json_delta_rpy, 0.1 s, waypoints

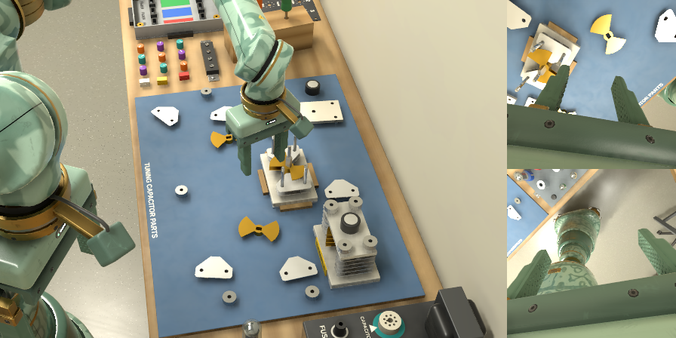R 385 -221 1308, -1 0 -100, 0 -100 0, 110. L 433 271 1011, 0 0 -100, -68 -73 0, 54. Base. Camera 663 -512 1864, -20 65 -73, 95 30 0

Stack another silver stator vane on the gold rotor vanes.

{"right": {"position": {"x": 0.7, "y": -0.4, "z": 0.5}, "rotation": {"roll": 0.0, "pitch": -0.2, "yaw": 0.0}}, "left": {"position": {"x": -27.3, "y": -113.4, "z": -60.0}, "rotation": {"roll": -0.2, "pitch": 0.4, "yaw": -24.8}, "grip": 0.67}, "base": {"forward": -0.2, "left": -0.1, "turn_left": 0.0}}
